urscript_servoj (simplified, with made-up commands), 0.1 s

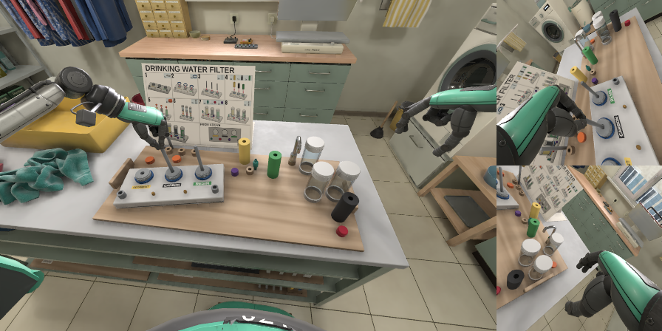R joints 73 83 -60 110 94 -63 -5, 469 -328 1122, 2 1 -100, 86 51 2, 68, tips 15 5 124, 24 89 125, 6 89 125, -10 40 66, -22 39 60. L joints 44 70 -37 96 101 -69 -44, 478 313 1031, 2 0 -100, -51 86 -1, 0, tips 14 -39 125, 18 -48 125, 6 -44 65, -10 -41 58, -22 -41 53. Torso joints 336. Base. Head 7 45. Camera 95 8 1392, 67 9 -73, 12 -99 -1
right: servoj([1.2807, 1.4527, -1.0534, 1.9148, 1.6482, -1.0976, -0.0830])
right: rq_move(73)
right: set_thumb([0.015, 0.005, 0.124])
right: set_index([0.024, 0.089, 0.125])
right: set_middle([0.006, 0.089, 0.125])
right: set_ring([-0.010, 0.040, 0.066])
right: set_little([-0.022, 0.039, 0.060])
left: servoj([0.7691, 1.2170, -0.6482, 1.6805, 1.7586, -1.2054, -0.7753])
left: rq_move(255)
left: set_thumb([0.014, -0.039, 0.125])
left: set_index([0.018, -0.048, 0.125])
left: set_middle([0.006, -0.044, 0.065])
left: set_ring([-0.010, -0.041, 0.058])
left: set_little([-0.022, -0.041, 0.053])
set_torso([0.336])
set_base([0.000, 0.000, 0.0000])
set_head([0.1245, 0.7837])

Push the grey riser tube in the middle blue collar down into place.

right: servoj([1.2846, 1.4371, -1.0527, 1.9057, 1.6395, -1.1070, -0.0772])
right: set_middle([0.006, 0.088, 0.125])
right: set_ring([-0.010, 0.041, 0.065])
right: set_little([-0.021, 0.039, 0.060])
left: servoj([0.7511, 1.2017, -0.6650, 1.6529, 1.7520, -1.1978, -0.8008])
left: set_thumb([0.016, -0.049, 0.122])
left: set_index([0.019, -0.040, 0.121])
left: set_ring([-0.011, -0.042, 0.058])
left: set_little([-0.021, -0.041, 0.053])
set_base([0.000, 0.000, 0.0001])
